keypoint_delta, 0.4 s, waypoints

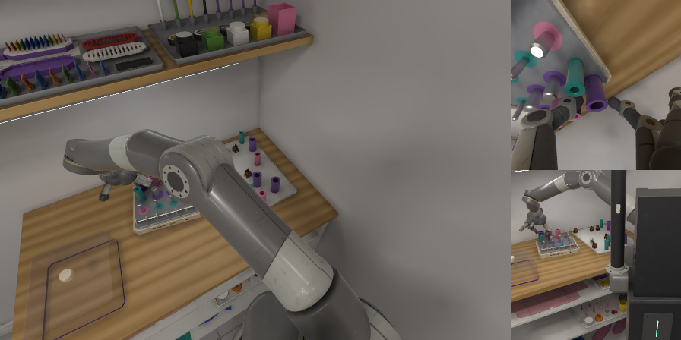R -444 682 548, -1 89 45, -95 -16 28, 43, tips 0 -34 176, 30 122 159, 0 32 178, -30 122 159. Base. Camera 778, 0 75 66, 100 0 0

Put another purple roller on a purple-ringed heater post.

R525458503509500496501499503t500498500i500502499m500501500r500502498
